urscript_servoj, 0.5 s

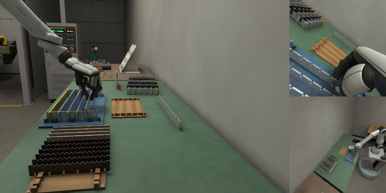R joints -23 8 130 -81 24 94, 574 156 69, 7 0 -100, 98 -17 7, 0, tips 21 56 177, 33 76 178, 9 76 177, -15 61 79, -31 60 73. Torso joints 524. Base. Camera 482 -863 344, 33 91 -26, 94 -34 2
servoj([-0.4071, 0.1417, 2.2644, -1.4118, 0.4243, 1.6441])
rq_move(255)
set_thumb([0.021, 0.056, 0.177])
set_index([0.033, 0.076, 0.178])
set_middle([0.009, 0.076, 0.177])
set_ring([-0.015, 0.061, 0.079])
set_little([-0.031, 0.060, 0.073])
set_torso([0.524])
set_base([0.000, 0.000, 0.0000])

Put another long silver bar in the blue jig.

servoj([-0.4150, 0.1558, 2.2605, -1.4357, 0.4267, 1.6747])
set_thumb([0.022, 0.072, 0.171])
set_index([0.032, 0.069, 0.175])
set_middle([0.009, 0.068, 0.174])
set_ring([-0.015, 0.062, 0.079])
